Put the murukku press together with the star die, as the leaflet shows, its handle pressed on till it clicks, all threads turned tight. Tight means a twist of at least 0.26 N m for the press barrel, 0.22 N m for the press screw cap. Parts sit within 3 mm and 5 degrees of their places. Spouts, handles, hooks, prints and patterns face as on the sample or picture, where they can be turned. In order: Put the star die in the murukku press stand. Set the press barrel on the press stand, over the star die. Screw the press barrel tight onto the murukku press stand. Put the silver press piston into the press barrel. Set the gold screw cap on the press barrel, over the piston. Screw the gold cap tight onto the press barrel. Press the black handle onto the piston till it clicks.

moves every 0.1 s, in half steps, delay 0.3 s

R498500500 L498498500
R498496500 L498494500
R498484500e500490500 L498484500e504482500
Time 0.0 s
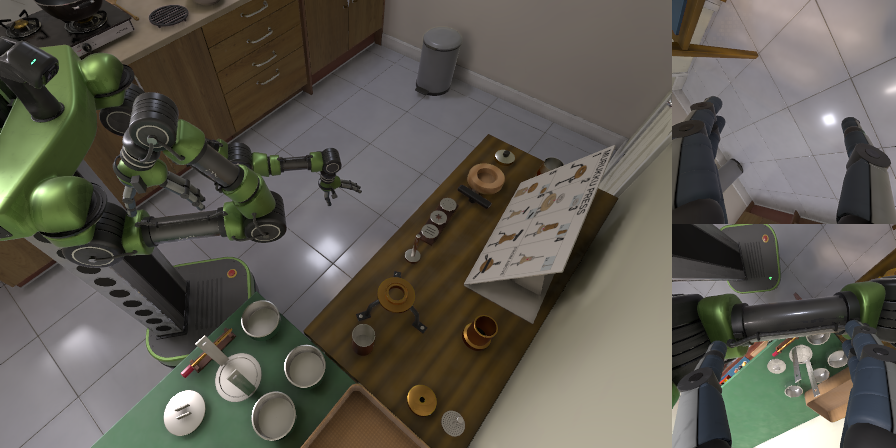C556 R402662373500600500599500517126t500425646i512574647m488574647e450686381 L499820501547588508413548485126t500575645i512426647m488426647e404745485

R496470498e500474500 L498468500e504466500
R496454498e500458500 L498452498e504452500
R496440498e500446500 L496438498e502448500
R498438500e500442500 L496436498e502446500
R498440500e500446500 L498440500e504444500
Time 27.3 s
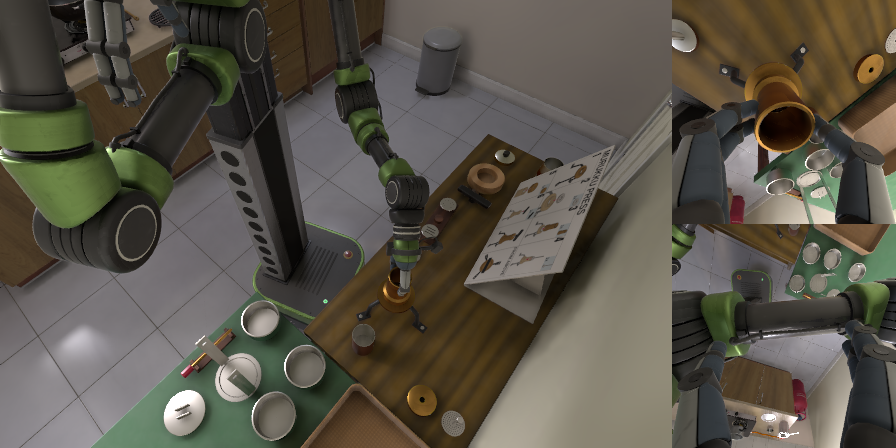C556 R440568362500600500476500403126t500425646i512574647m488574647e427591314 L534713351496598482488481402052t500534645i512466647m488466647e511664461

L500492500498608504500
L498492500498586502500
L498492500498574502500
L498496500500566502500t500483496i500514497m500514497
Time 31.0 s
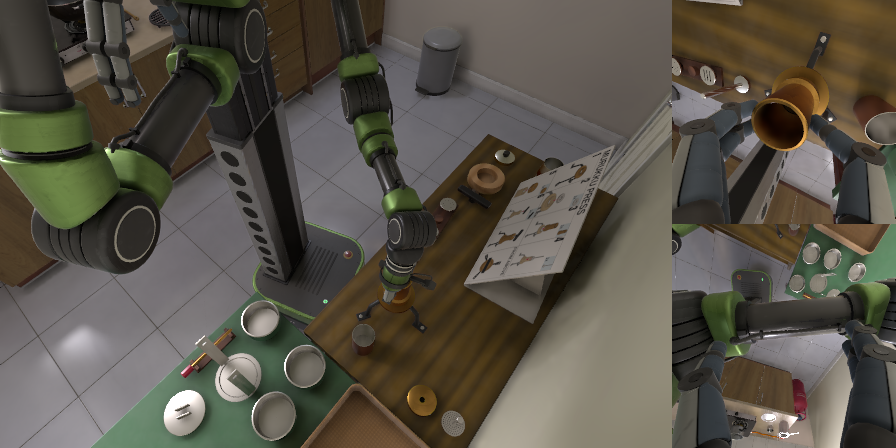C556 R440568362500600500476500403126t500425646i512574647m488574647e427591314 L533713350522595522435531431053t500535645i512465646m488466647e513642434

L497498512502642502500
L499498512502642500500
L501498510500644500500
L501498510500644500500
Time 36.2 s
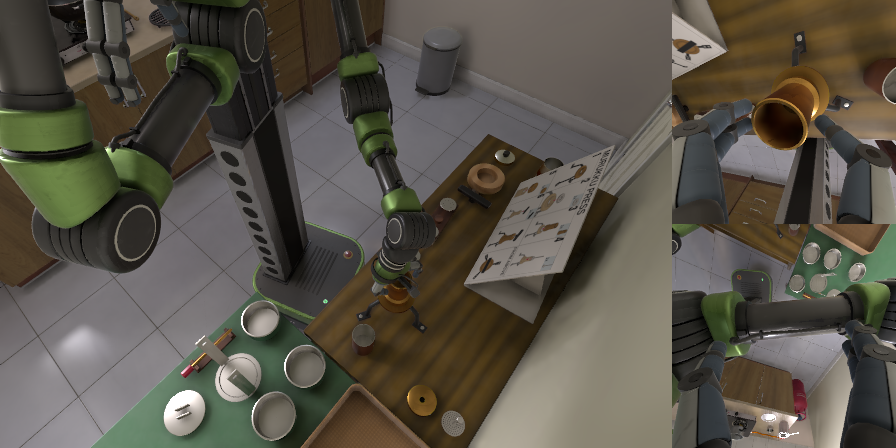C556 R440568362500600500476500403126t500425646i512574647m488574647e427591314 L533713350522595522431532434069t500544646i512457647m488458647e513640433

L500498502498422500500
L498498502t500495500i500505500m500505500
Lt500495500i500505500m500505500
Lt500495500i500505500m500505500
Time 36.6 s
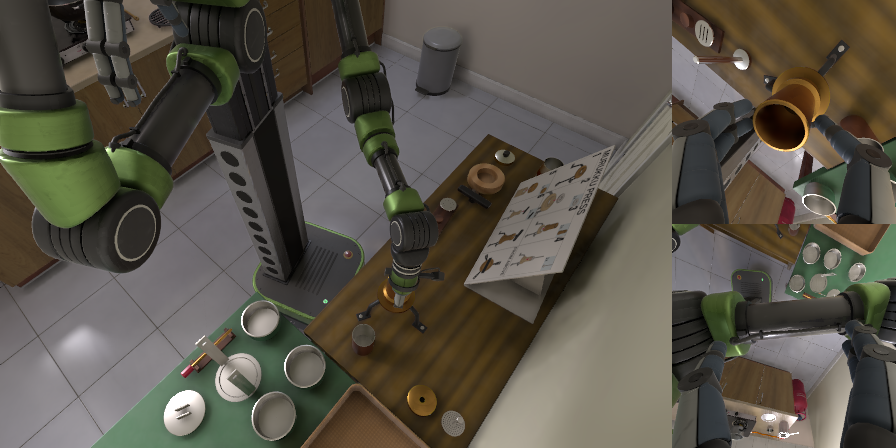C556 R440568362500600500476500403126t500425646i512574647m488574647e427591314 L534713350500595531497531405065t500541646i512459647m488460647e514640433

Lt500499500i500505500m500505500
Lt500497499i500502499m500503499
Lt500488497i500509498m500509498
Lt500478495i500515497m500515497
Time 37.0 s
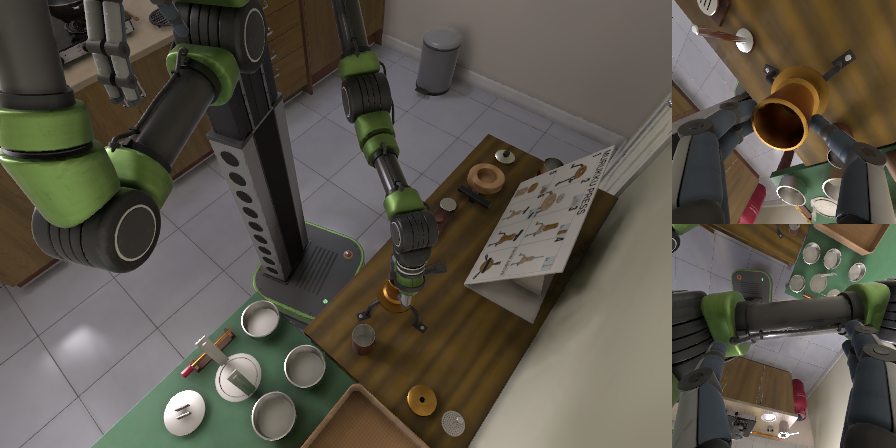C556 R440568362500600500476500403126t500425646i512574647m488574647e427591314 L533713350498595531506531405055t500537645i512464646m488466647e514640433

Lt500476493i500518496m500518496
L498496504500506500500t500476494i500519497m500519496
L496496506500544500500i500519496
L494496506502592500500
L492496506500628500500
L490496509500644500500
L492496508500648500500
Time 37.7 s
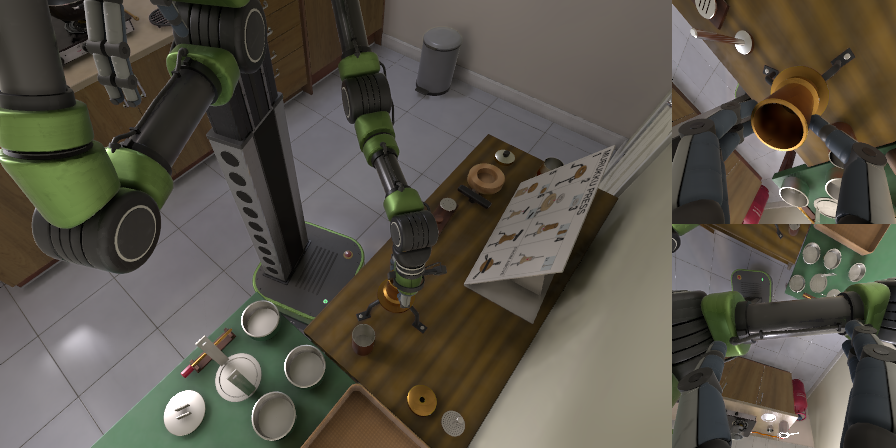C556 R440568362500600500476500403126t500425646i512574647m488574647e427591314 L533714350502595531493531405053t500535645i512465646m488466646e513641433

L493496510500650500500
L495496510500650500500
L497496512500650500500
L497496512502648500500
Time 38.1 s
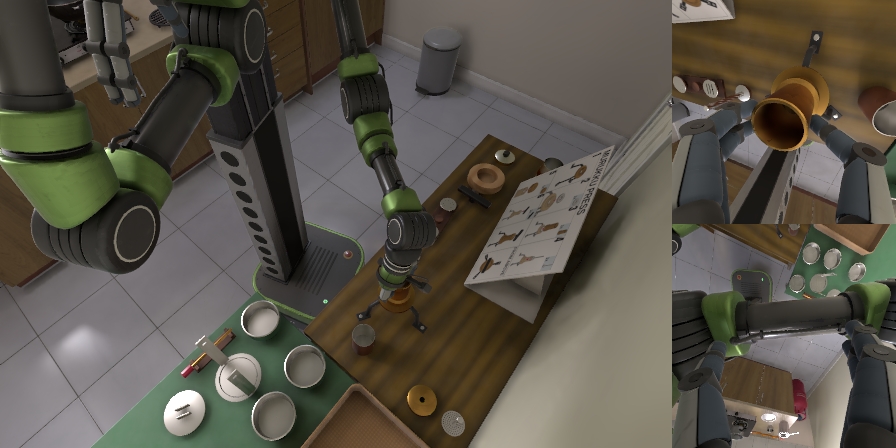C556 R440568362500600500476500403126t500425646i512574647m488574647e427591314 L533714350525595519425531441053t500535645i512465646m488466647e513642434

L499496510502648500500
L501496510502648500500
L501496510500648500500
L503496510500648500500
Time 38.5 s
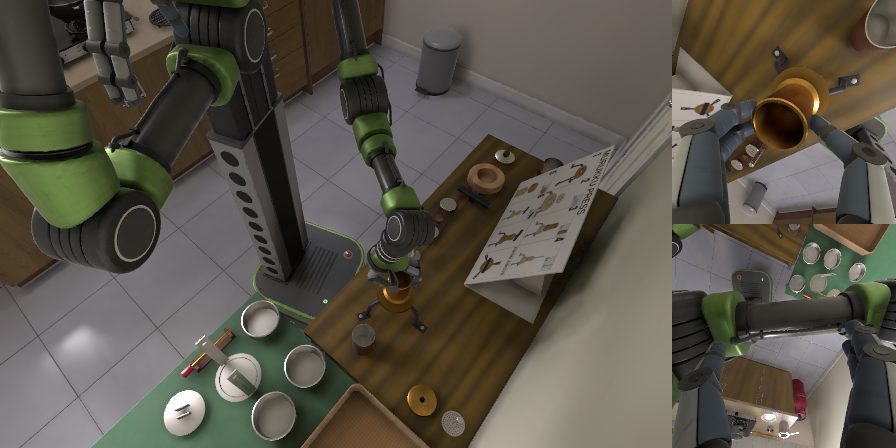C556 R440568362500600500476500403126t500425646i512574647m488574647e427591314 L533714351529595490410531531053t500535645i512465646m488466647e513644435

L502496508500648498500
L504496506500650498500
L504496506500650498500
L504496504500650500500
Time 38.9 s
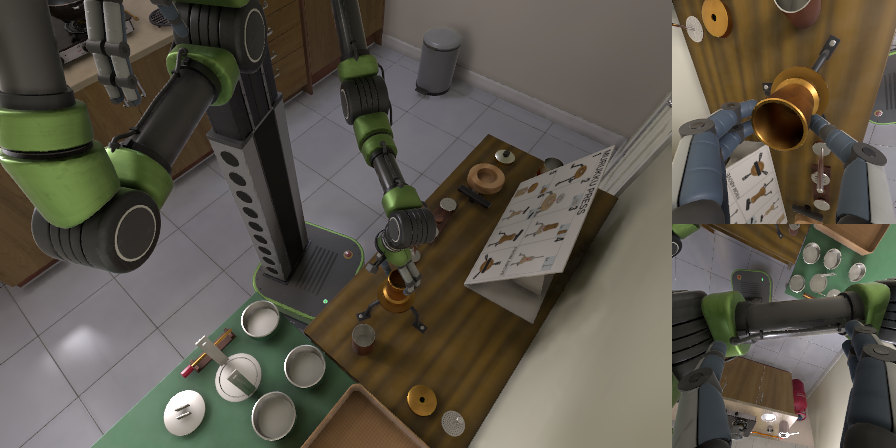C556 R440568362500600500476500403126t500425646i512574647m488574647e427591314 L533714351514595472456531584053t500535645i512465646m488466647e513644436

L504496502500650500500
L502496502500650500500
L502496500498650498500
L500496500498650498500
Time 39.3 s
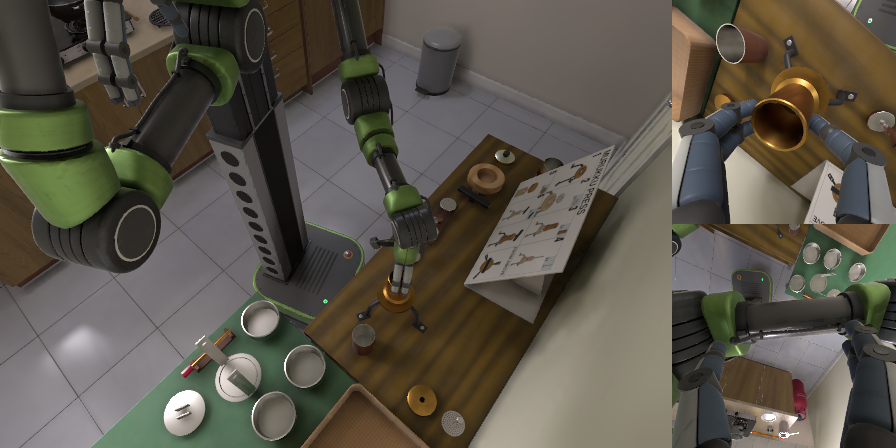C556 R440568362500600500476500403126t500425646i512574647m488574647e427591314 L534714351487595472538531587053t500535645i512465646m488466647e514643435

L498498500498650500500
L492500506500636500500
L491500519500616500500
L494500528500578500500
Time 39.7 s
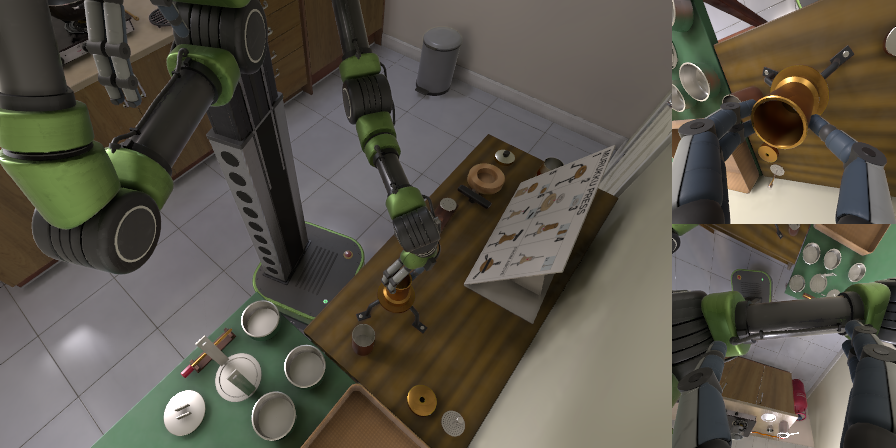C556 R440568362500600500476500403126t500425646i512574647m488574647e427591314 L535714349471595490591531529051t500534644i512463647m488469647e514640433

L498502532500544502500t500480494i500524494m500509497
hold
hold
hold
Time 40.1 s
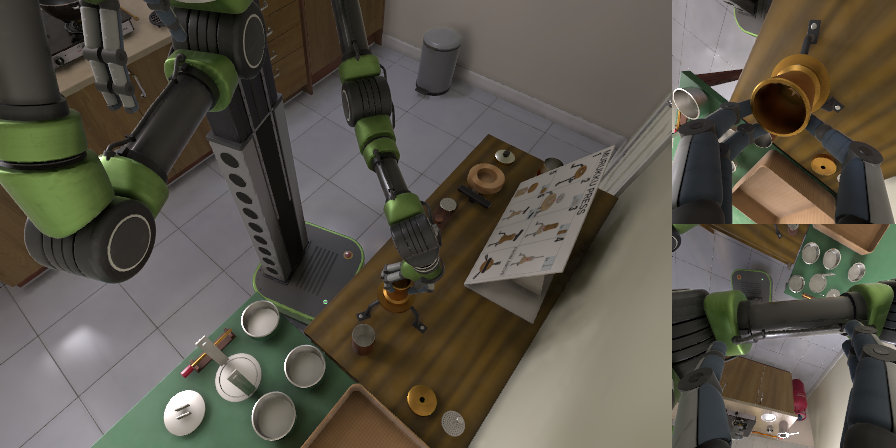C556 R439568361500600501475501403126t500425646i512574647m488574647e426590314 L533713346472596508592529474039t500529644i512464647m488482644e513640432

hold
hold
Lt500485497i500517497m500503499
Lt500495499i500506499m500501499
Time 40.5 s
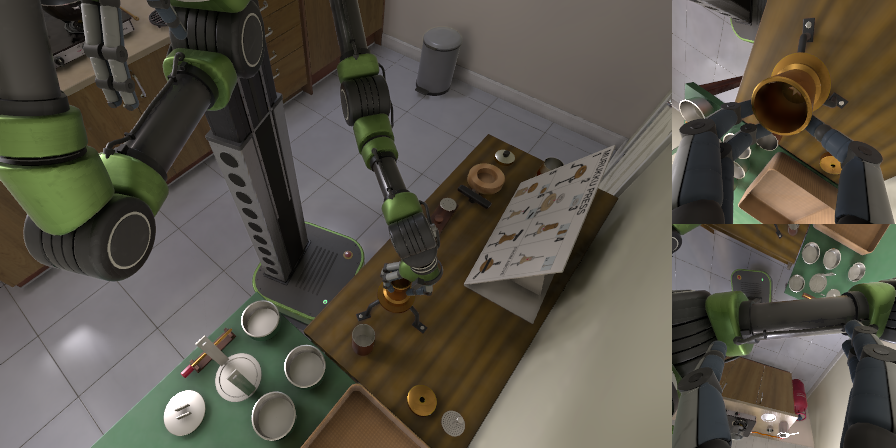C556 R440568361500600501476500403126t500425646i512574647m488574647e427590314 L533713346472596508591529471038t500528643i512464647m488483644e513640432

Lt500501500i500499500m500499500
Lt500502500i500498500m500498500
L508500540t500503500i500497500m500496500
L508480538t500503500i500496500m500495500
L510460541502506502500t500498501i500503499m500498501
L520446559500508494500t500488499i500511498m500508499
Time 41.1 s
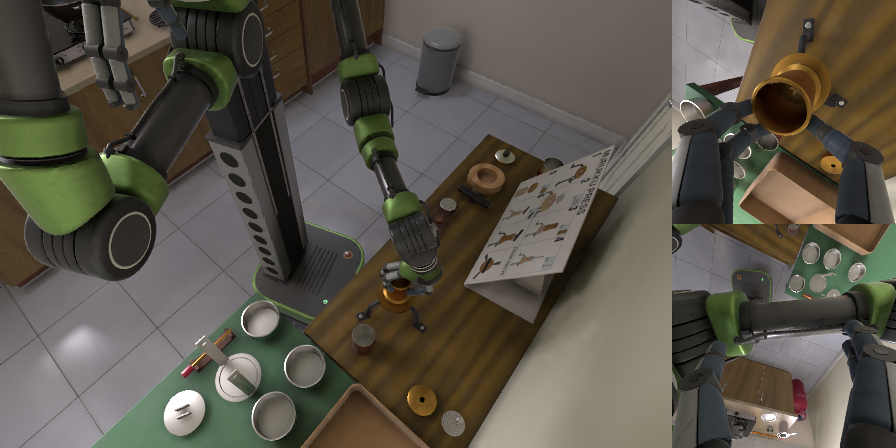C556 R440568361500600500476500403126t500425646i512574647m488574647e427590314 L533713346472596508591530470043t500531644i512462647m488481645e513640433

L533442586495510488500t500477495i500518497m500518495
L543472616491512481500t500475493i500517497m500522493
L548508635489512477500t500481494i500515497m500516495
L550538639488512475500t500488496i500512497
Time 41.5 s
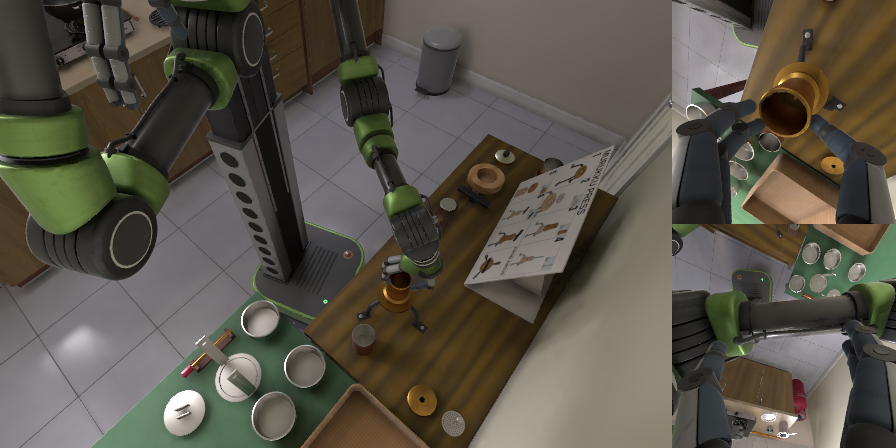C556 R440568362500600500476500403126t500425646i512574647m488574647e427590314 L536707352474596510591527468041t500530645i512467646m488478646e513648440

L536536600493508480500t500509506i500498503m500488505
Li500498504
hold
hold
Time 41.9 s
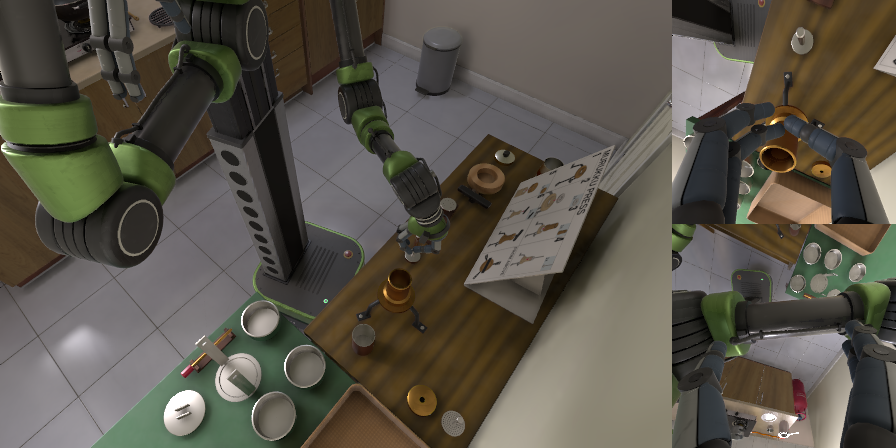C556 R440568363500600500476500403126t500425646i512574647m488574647e427591315 L545708374488599504591513460000t500507638i512485643m488496641e510665462

L498500506
hold
hold
hold
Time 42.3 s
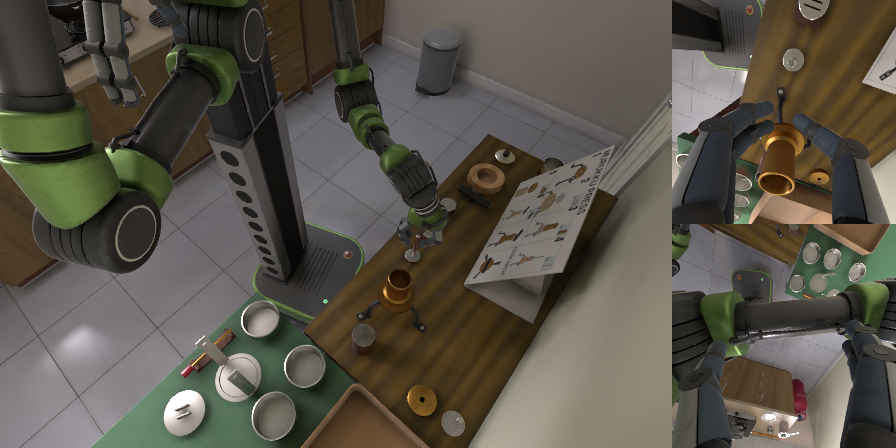C556 R440568362500600500476500403126t500425646i512574647m488574647e427591314 L546710377491600504591510459021t500519645i512481647m488482646e509667464

L508512526498502494500
L519524549495504490500
L524536565493506486500
L524536561493506486500
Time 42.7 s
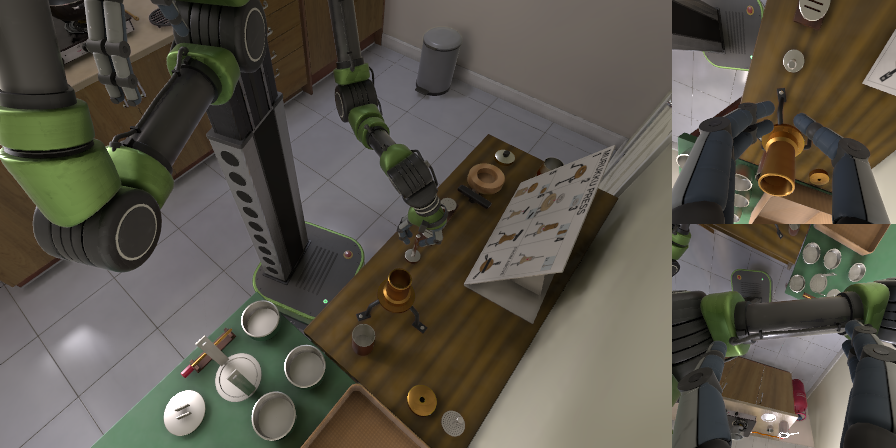C556 R440568362500600500476500403126t500425646i512574647m488574647e427591314 L546710378491600504591510459021t500519645i512481647m488481646e509667465

L515526543495504490500
L505512522498502494500
hold
hold
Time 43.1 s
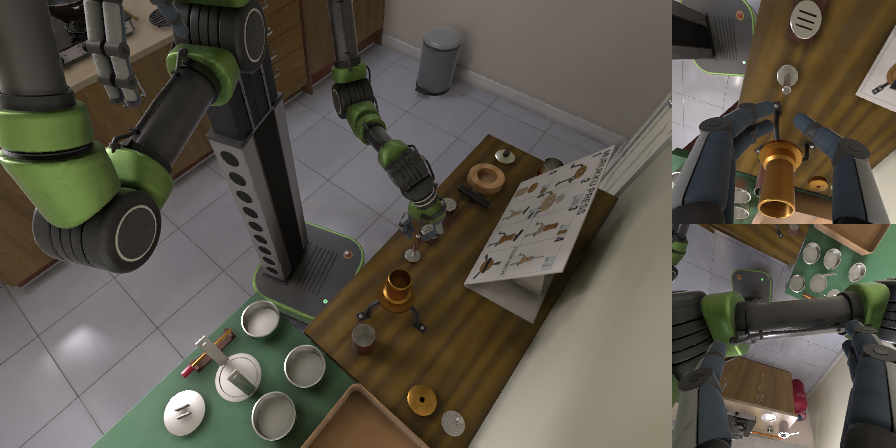C556 R440568362500600500476500403126t500425646i512574647m488574647e427591314 L550716387498600501590502456021t500519645i512481647m488481646e506672476

hold
hold
hold
hold
